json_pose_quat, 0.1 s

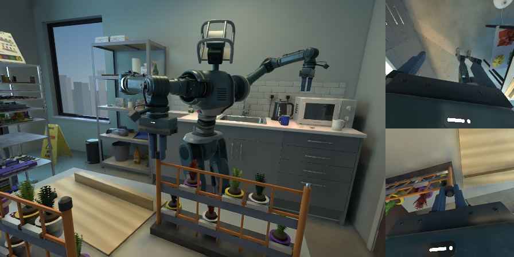R 296 -603 271, 0 0 -100, -93 -36 0, 20. L 419 405 485, 0 0 -100, 0 -100 0, 110. Base. Camera 759 -928 482, -68 70 -22, 71 70 3
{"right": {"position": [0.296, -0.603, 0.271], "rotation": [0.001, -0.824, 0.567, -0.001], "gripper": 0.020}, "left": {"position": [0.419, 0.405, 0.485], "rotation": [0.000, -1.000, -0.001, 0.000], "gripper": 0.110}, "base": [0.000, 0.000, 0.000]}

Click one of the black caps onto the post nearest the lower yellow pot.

{"right": {"position": [0.295, -0.604, 0.272], "rotation": [0.001, -0.824, 0.567, 0.000], "gripper": 0.034}}
